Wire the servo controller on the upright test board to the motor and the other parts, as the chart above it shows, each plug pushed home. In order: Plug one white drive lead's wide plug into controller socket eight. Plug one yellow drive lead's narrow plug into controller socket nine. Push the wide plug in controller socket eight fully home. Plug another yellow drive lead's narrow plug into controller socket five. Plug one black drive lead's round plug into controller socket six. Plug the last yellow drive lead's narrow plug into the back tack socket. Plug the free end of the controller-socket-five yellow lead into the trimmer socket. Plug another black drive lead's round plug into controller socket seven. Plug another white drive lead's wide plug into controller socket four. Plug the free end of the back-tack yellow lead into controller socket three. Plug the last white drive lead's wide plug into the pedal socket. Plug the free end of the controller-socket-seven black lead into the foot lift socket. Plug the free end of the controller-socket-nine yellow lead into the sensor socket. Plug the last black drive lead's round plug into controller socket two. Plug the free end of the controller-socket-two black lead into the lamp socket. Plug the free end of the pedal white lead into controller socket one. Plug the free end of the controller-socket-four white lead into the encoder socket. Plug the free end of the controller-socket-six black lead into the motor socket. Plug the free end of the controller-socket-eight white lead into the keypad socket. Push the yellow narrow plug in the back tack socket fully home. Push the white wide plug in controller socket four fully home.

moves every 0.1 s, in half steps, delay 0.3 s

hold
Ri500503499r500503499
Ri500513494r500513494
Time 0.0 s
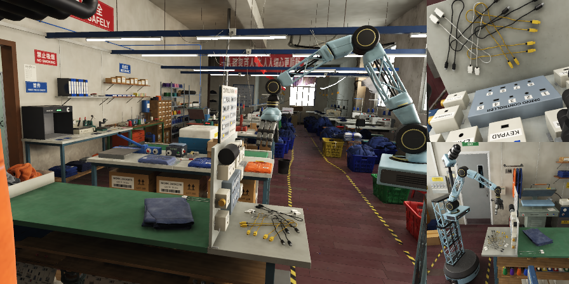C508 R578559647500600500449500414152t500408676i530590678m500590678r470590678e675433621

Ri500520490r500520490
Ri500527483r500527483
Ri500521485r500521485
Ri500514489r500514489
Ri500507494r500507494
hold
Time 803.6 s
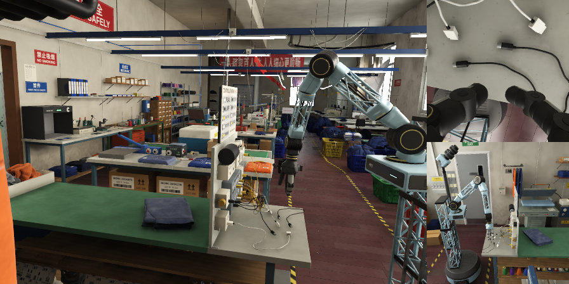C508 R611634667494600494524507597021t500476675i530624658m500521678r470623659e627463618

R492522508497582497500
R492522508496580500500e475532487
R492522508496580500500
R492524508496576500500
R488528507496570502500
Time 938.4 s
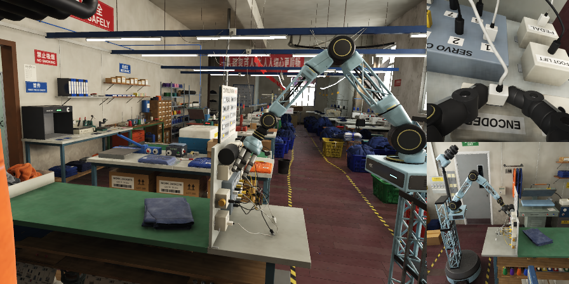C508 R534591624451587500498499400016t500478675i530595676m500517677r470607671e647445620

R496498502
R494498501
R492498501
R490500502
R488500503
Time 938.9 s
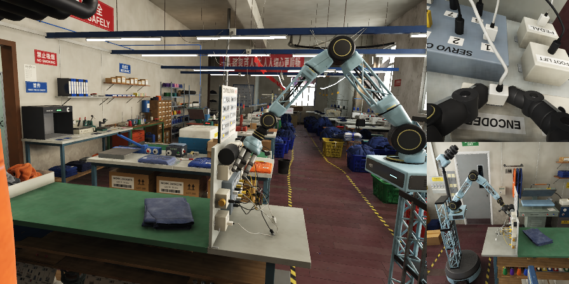C508 R534591624451587500498499400016t500478675i530595676m500517677r470607671e647445620

R486500504
R484500503
R498502501500500500500
R498500501
hold
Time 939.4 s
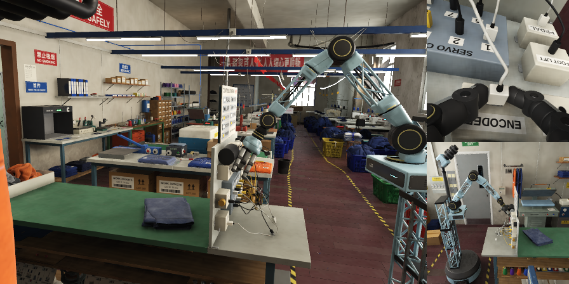C508 R534591624451587500498499400016t500479675i530595676m500517677r470607671e647446620

hold
hold
hold
hold
R496498500501500502500
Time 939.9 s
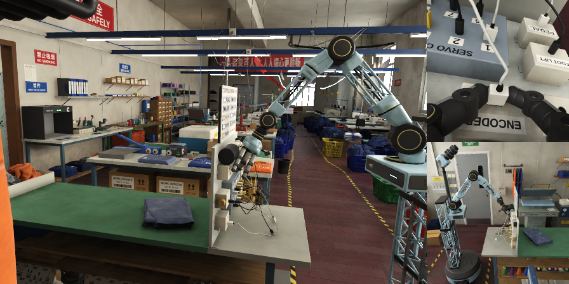C508 R534591624451587500498499400016t500479675i530595676m500517677r470607671e647445620

R494498501501502502500
R489498500
R486498502500502500500
R484498503
R479498503501502502500
R477498503
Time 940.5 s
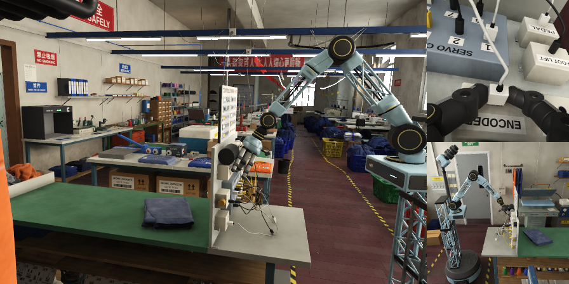C508 R534591624451587500497499400016t500479675i530595676m500517677r470607671e647446619

R498502501500500500500
R497500499
hold
hold
hold
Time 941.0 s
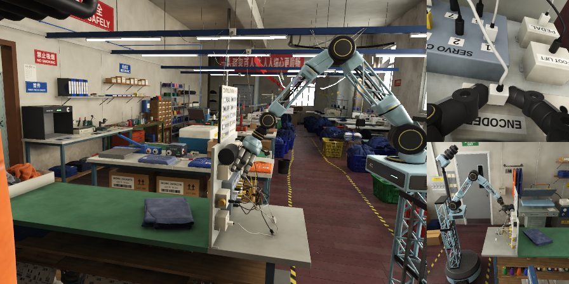C508 R534591624452587501495499400016t500479675i530595676m500517677r470608671e647445618

hold
R497498499501500506500
R497498499501500513500t500517493i500499500m500473487
R500498500499500513500t500515495m500476490
R500500500499498513500t500513495m500479491
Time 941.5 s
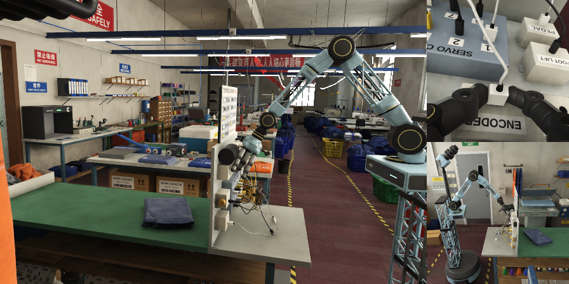C508 R534591624452588501496499400016t500478675i530595676m500517677r470608671e646445618

R498500501502498514500t500512496m500481492
R498498501501500513500t500511496m500482493
R497498499501500508500
Rt500510497m500483494
Rm500484494
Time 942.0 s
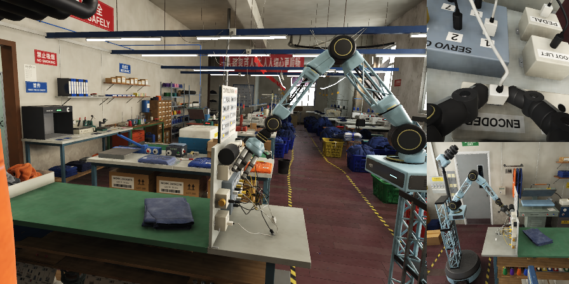C508 R535591624441581501496499400016t500478675i530594677m500518677r470608671e648445619

hold
hold
hold
R496496502
R496494502
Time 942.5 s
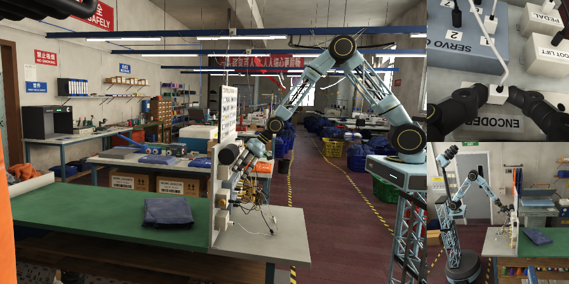C508 R535591624440580502496499400017t500478675i530594677m500518678r470608671e648445619

Rt500509497
R496494502
R496494502
hold
hold
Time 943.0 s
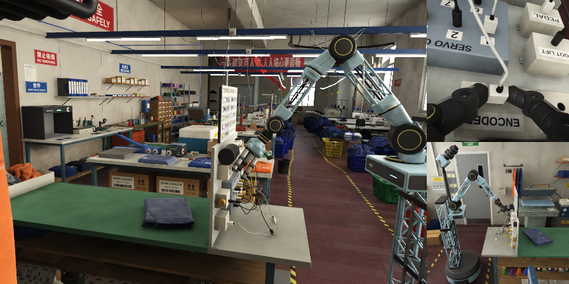C508 R535591624440580501496499400017t500478675i530594677m500518678r470608671e648444619

hold
Rt500515494i500503499m500476489r500501499
Rt500521491m500468484
Ri500501499
R494498501t500522491i500499500m500468484
R492498501r500503498
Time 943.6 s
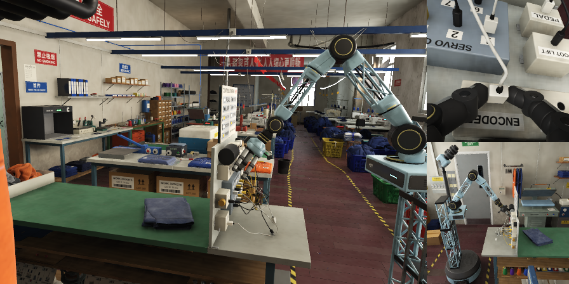C508 R535590624440580501496499400016t500478675i530595676m500517677r470607671e648444619

R490498502
R486498504
R484498503
R482498504
R480498504
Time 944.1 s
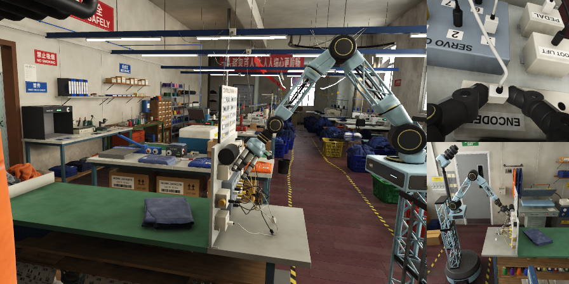C508 R535590624440580502496499400016t500479675i530595676m500517677r470604673e648444619

R498502501500500500500
R497500499
R497500499501498502500
hold
R496498502
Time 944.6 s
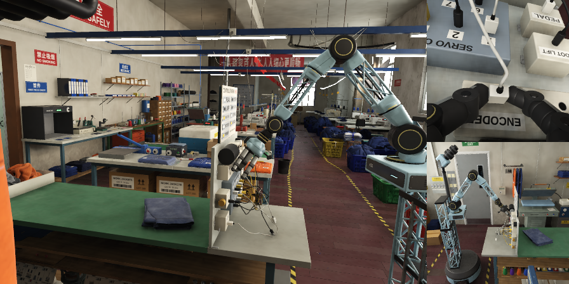C508 R535591624441580502495499400016t500479675i530595676m500517677r470604673e648444618

hold
hold
R494496501499498503500
R491496500
R487496501
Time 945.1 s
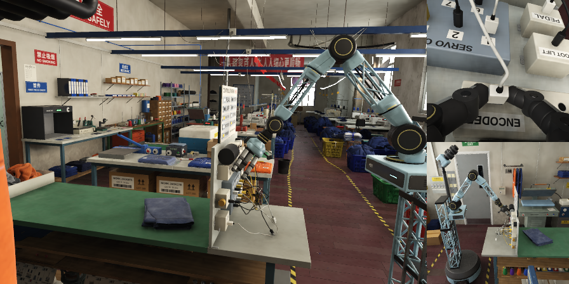C508 R535591624440580502496499400016t500479675i530595676m500517677r470604673e648444619

R484496503501500502500
R481496502
R479496503
R476496504
R474496505
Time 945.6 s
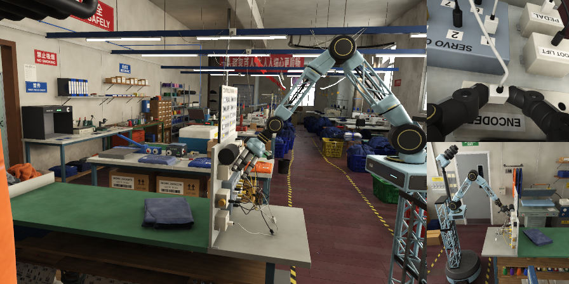C508 R535591624440580501496499400015t500479675i530595676m500518677r470604673e648445619

hold
hold
hold
hold
R481496502
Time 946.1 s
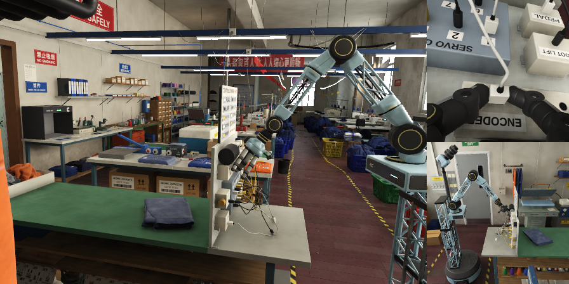C508 R535591624441580502495498400015t500479674i530595676m500518677r470604673e648445619

R489496500
R495496498
R499498498t500515494m500474489r500503498
Rt500506498m500491497r500501499
Rt500500499m500501500r500501500
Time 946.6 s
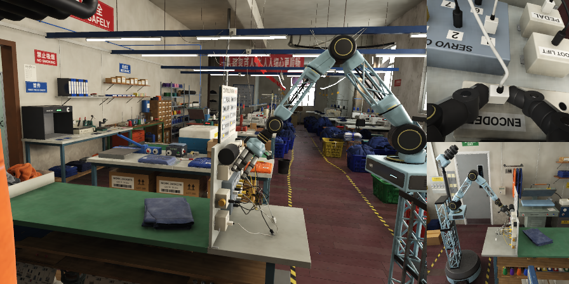C508 R535591624440580502496499400016t500479675i530595676m500518677r470604673e648444619

hold
Rt500499500r500502499
Rm500500499
Rt500497500i500502499m500503500r500501500
Rt500494501i500511495m500507500r500507495
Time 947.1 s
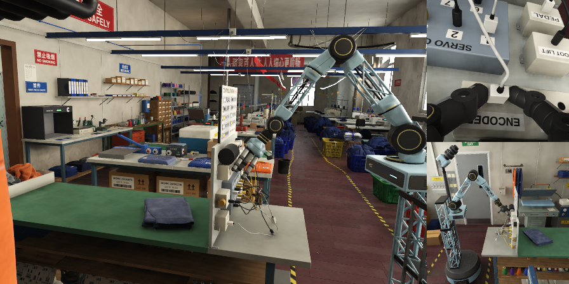C508 R535591624439579501496499400020t500477675i530595676m500520678r470605672e648444619

R498498501t500492501i500520489r500509494
Rt500491501i500519488m500504500r500515489
R498500501501500497500t500491501i500515489
R506500499500506489500t500491501i500511492r500506495
R516500497499512478500t500492502i500508494r500505495
R524502494498514470500t500499501r500506495
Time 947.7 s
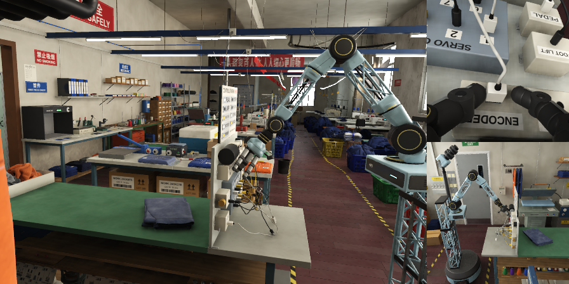C508 R535590623439580501496499400031t500473675i530615665m500527678r470615665e648444619

R522504495498512470500t500504500
R513504499498508481500t500506500
R504502500501504493500
hold
Rt500502500m500499500
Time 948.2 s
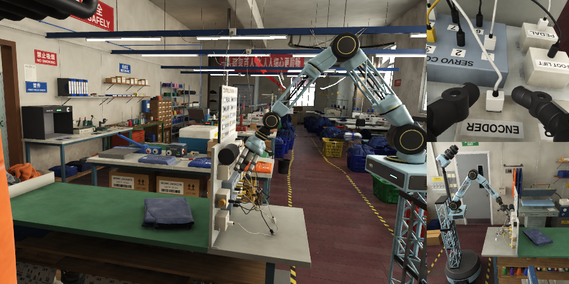C508 R539591623457590505487499401036t500468676i530625657m500527678r470624657e647443610

Rt500505500m500495500
Rt500508500m500492500
Rt500510500m500490500
R502500499t500502500m500499500
Rt500507498i500499501m500491497r500498501
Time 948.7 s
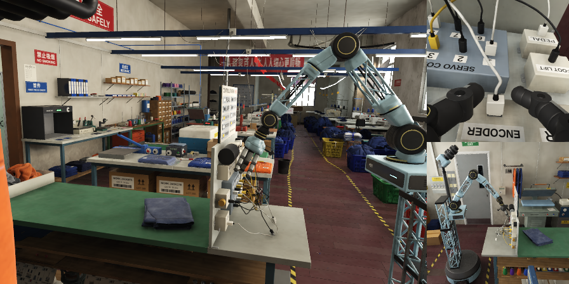C508 R540591623458591506486500401030t500472676i530624657m500525678r470625657e647443608

Rt500513495i500495504m500481492r500495504
Rt500522490i500492507m500469485r500493506
Rt500518492i500492506m500477489r500492506
Rt500518492i500492506m500478489r500492506
Rt500518492i500492506m500477488r500492506
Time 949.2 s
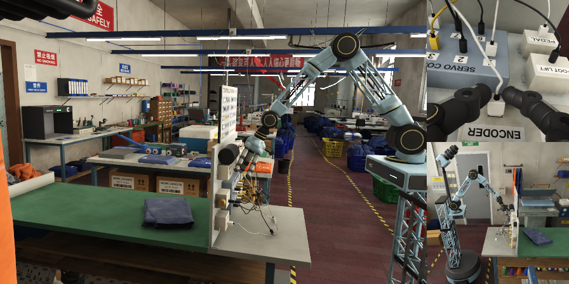C508 R540591623458591506486500401006t500482675i530623659m500512675r470622659e647443608

R495496498i500492505r500492505
R491494500i500492505m500478489r500492505
R487494499t500517493i500494504m500479490r500492505
R482496499t500516493i500493504m500480490r500492505
R480496500i500495503m500481491r500492504
